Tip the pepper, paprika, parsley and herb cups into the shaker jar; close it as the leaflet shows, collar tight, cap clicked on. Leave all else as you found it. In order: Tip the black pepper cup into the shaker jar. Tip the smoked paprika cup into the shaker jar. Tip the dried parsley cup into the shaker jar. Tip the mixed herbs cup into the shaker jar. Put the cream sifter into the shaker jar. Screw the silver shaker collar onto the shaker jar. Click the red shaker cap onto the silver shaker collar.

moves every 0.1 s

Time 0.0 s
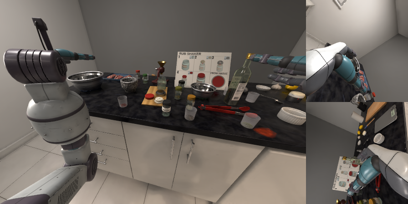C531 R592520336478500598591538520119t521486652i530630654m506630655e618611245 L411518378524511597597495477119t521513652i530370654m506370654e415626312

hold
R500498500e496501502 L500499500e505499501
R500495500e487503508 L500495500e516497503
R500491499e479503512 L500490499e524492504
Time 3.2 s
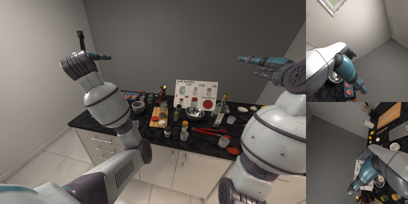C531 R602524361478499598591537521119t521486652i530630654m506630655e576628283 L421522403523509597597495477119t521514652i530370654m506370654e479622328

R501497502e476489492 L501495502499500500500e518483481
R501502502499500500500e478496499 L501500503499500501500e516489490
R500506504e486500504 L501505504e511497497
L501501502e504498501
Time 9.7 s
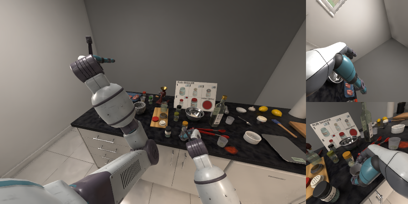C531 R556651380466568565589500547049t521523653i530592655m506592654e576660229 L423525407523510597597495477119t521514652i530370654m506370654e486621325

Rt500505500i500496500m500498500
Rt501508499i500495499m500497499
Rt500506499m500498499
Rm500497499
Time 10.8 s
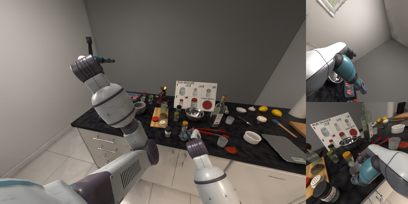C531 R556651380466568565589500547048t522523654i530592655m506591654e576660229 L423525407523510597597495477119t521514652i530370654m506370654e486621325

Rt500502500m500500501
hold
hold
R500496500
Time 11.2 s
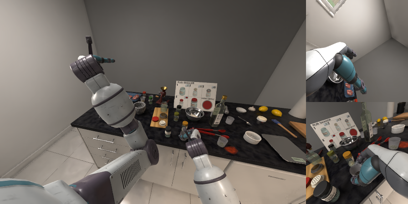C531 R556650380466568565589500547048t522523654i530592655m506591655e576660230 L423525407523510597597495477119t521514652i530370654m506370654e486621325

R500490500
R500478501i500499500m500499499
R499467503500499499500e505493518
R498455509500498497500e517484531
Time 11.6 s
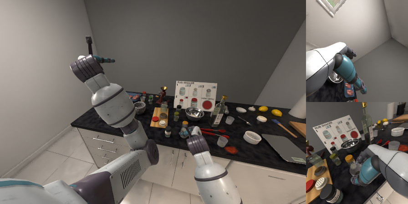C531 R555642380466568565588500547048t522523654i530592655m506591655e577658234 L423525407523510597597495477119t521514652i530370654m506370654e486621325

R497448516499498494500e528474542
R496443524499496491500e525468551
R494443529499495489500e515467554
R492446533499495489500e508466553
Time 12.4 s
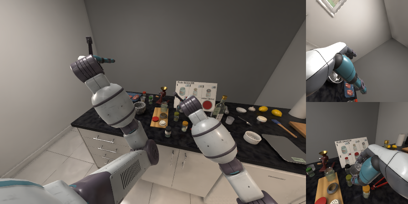C531 R551602408481578559577475558048t522523654i530592655m506591654e592627276 L423525407523510597597495477119t521514652i530370654m506370654e487621325

R490494559500493486500e500457538
R487500562500493486500e485465536
R486500563500493486500e477466536
R486504561500493486500e474467533
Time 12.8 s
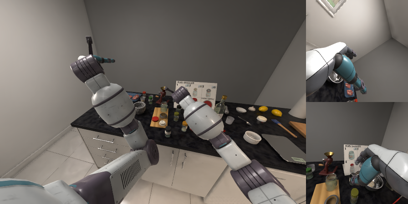C531 R547601434492582557565461566048t522523654i530592655m506591654e588609292 L423525407523510597597495477119t521514652i530370654m506370654e486621325

R487512558500493485500e472470529
R489524553501493485500e470477524
R489534549501493485500e468481521
R489540542501493486500e472477519
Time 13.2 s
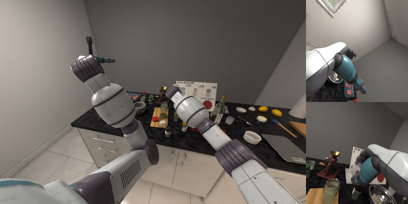C531 R543609458505583555547449572048t522523654i530592655m506591654e575597305 L423525407523510597597495477119t521514652i530370654m506370654e486621325

R490540535501494487500e475471518
R495530525501495490500e479473515
R497521515501497494500e483482510
R499512507e491492505
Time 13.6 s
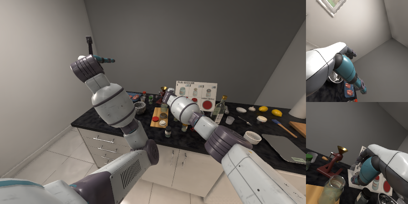C531 R542621469514582556535443575048t522523654i530592655m506591654e565586311 L423526407523510597597495477119t521514652i530370654m506370654e487621325

R499505502500499500500
hold
hold
hold
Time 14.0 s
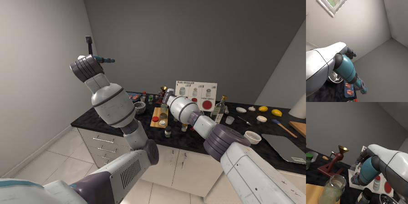C531 R541623470514582556534443575048t522523654i530592655m506591654e564585312 L423525407523510597597495477119t521514652i530370654m506370654e486621325

hold
R507500501e505496500
R515498501e511489501
R528496502e519483501
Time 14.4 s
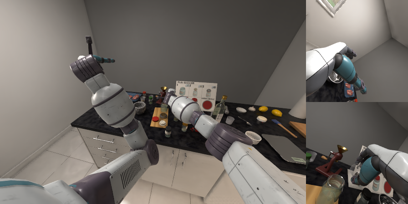C531 R544623470514582556534443575048t522523654i530592655m506591654e567583312 L423525407523510597597495477119t521514652i530370654m506370654e487621325

R535495503500499499500e521485499
R535498503500498496500e518492498
R525500503499496492500e511499498
R511503503499493484500e503500499
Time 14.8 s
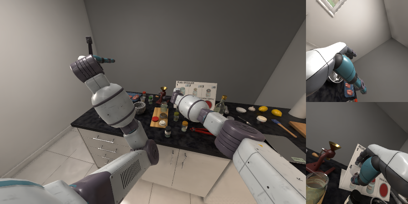C531 R557622471517581556528441576048t522523654i530592655m506591654e573579311 L423525407523510597597495477119t521514652i530370654m506370654e486621325

R498506502499490477500
R491505501499489474500
R489505501499489474500
R489503500499489475500
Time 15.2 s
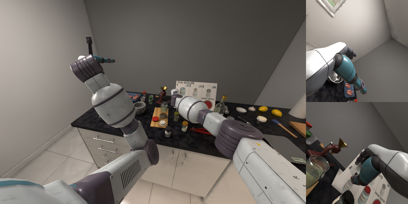C531 R557623472534574558498438579048t522523654i530592655m506591654e572578312 L423526407523510597597495477119t521514652i530370654m506370654e487621325

R490502500499489476500
R492501499499490478500
R492502499499491480500
R493501499499492481500e501501500
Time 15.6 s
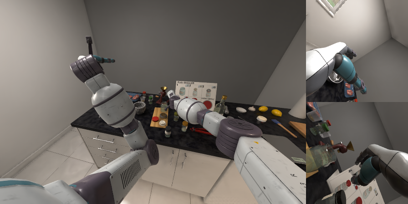C531 R553624472549558564462448577048t522523654i530592655m506591654e572577312 L423525407523510597597495477119t521514652i530370654m506370654e486621325

R493501499499492482500e501503499
R494502499499492482500e503504499
R494501499499492482500e503504498
R494502498499492481500
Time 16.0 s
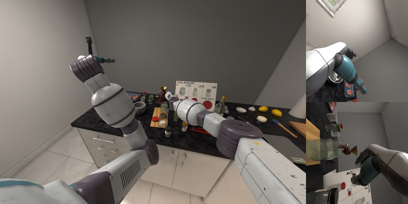C531 R550624472556545570441463571048t522523654i530592655m506591654e573578311 L423525407523510597597495477119t521514652i530370654m506370654e486621325

R494500498500491481500
R495501498500491482500
R495503497499492482500
R497502498499493482500
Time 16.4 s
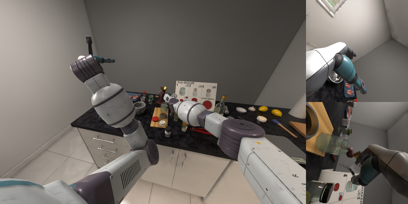C531 R548624471557530577424483563048t522523654i530592655m506591654e575577311 L423525407523510597597495477119t521514652i530370654m506370654e486621325

R497501498499493483500
R498502498499495488500
R499501499499497493500
R499500500499498497500
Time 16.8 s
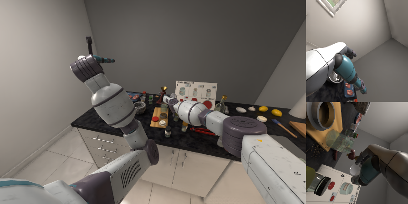C531 R547624470556520581418499557048t522523654i530592655m506591654e576574312 L423525407523510597597495477119t521514652i530370654m506370654e486621325

hold
hold
hold
hold
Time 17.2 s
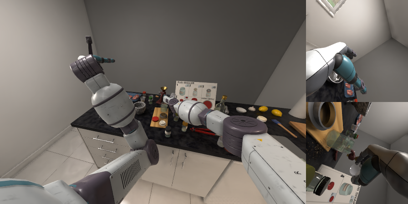C531 R547624471555520581417500556048t522523654i530592655m506591654e576574312 L423525407523510597597495477119t521514652i530370654m506370654e486621325

hold
hold
R501500500500502503500
R502499501501504508500
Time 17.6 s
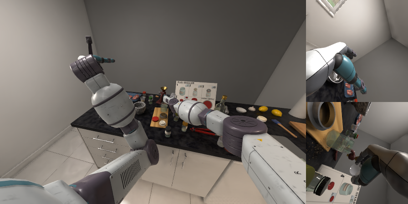C531 R547624471555520581417499556048t522523654i530592655m506591654e576574312 L423525407523510597597495477119t521514652i530370654m506370654e486621325

R503497502501507515500
R505496503501509522500e496507499
R507495504501511527500e495508499
R509497503501513529500e495511499
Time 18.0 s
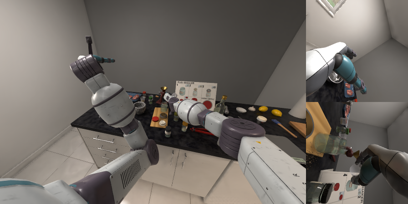C531 R549623472557537574430474567048t522523654i530592655m506591654e574577311 L423525407523510597597495477119t521514652i530370654m506370654e487621325

R509499502501513530500e495512498
R510497502502513530500e495511498
R511497502502513530500e495509498
R511500501502514530500e496510499
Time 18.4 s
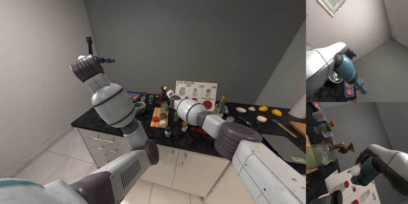C531 R553623472548560564463448577048t522523654i530592655m506591654e572581311 L423525407523510597597495477119t521514652i530370654m506370654e487621325

R512500500502514530500e499504500
R513498500502513530500e502497500
R513494500502513529500e504491501
R511495497501513529500e506495500
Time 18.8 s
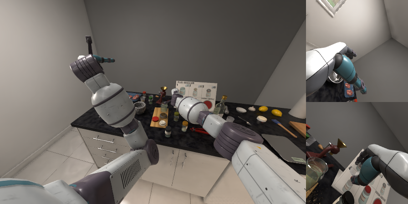C531 R558622472530576558506438578048t522523654i530592655m506591654e573581311 L423525407523510597597495477119t521514652i530370654m506370654e486621325

R509488492501511526500e516499496
R508475488501510522500
R506462481501508517500
R502455475500506514500
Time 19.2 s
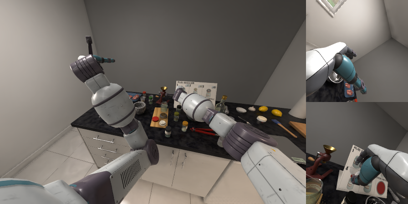C531 R560613467511582557538444574048t522523654i530592655m506591654e582580308 L423526407523510597597495477119t521514652i530370654m506370654e487621325

R501448472500505512500e536489489
R500446470500504511500e533486489
R500454465500504510500e532492487
R500463460500505511500e529501484
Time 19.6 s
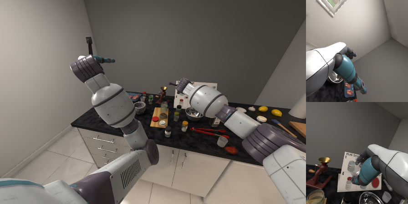C531 R559592453501582557552451570048t522523654i530592655m506591654e597577302 L423525407523510597597495477119t521514652i530370654m506370654e487621325

R500477452499506512500e528515480
R500486446500506513500e528522476
R500497441500505514500e529525472
R500499439500505514500e528523471
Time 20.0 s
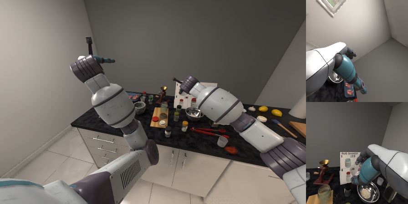C531 R558585431490580559567462564048t522523654i530592655m506591654e610585291 L423526407524510597597495477119t521514652i530370654m506370654e486621325

R499501438499506513500e524523471
R498506440499506513500e520524471
R498514447499505513500e517526471
R499525454499505512500e513529470
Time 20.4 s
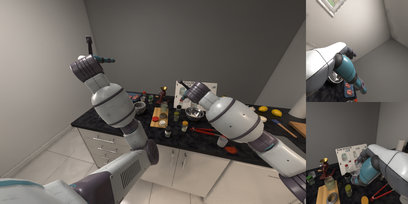C531 R557587405479576561579476557048t522523654i530592655m506591654e619596279 L423525407524510597597495477119t521514652i530370654m506370654e487621326

R500541464499504510500e508533470
R500550472499504509500e505535469
R499559475499503508500e503536467
R499559477500503508500e501535465
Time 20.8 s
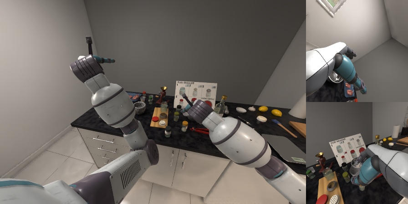C531 R556606391472573562585488552048t522523654i530592655m506591654e621610265 L423526407524510597597495477119t521514652i530370654m506370654e486621325

R500559477500504508500e500533464
R499559478500503508500e498531465
R499558481500503507500e497528467
R500554486500502505500e496524472
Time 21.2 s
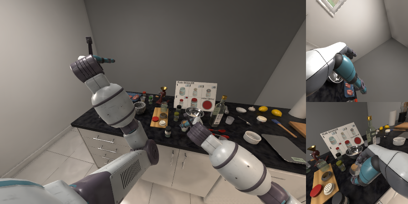C531 R556628383467570564587497548048t522523654i530592655m506591654e620624250 L423526407524510597597495477119t521514652i530370654m506370654e486621325

R500545492500501503500e496518479
R500538496e495513486
R500525499e496508492
R500518499e497505495
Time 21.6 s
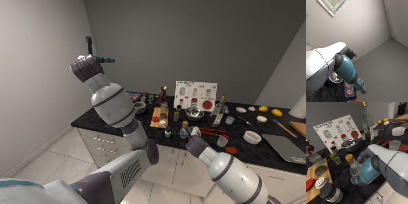C531 R555646380465568564588500547048t522523654i530592655m506591654e619630243 L423525407523510597597495477119t521514652i530370654m506370654e486621325

R500511499e498504497
R500506500e499502499
Re499501500
hold
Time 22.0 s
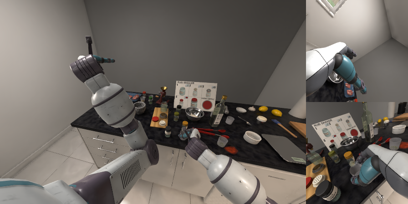C531 R555650380465568564588500547048t522523654i530592655m506591654e618631242 L423525407523510597597495477119t521514652i530370654m506370654e486621325

hold
hold
Rt500501500
R501501500i500499500
Rt500499500i500501500m500501500
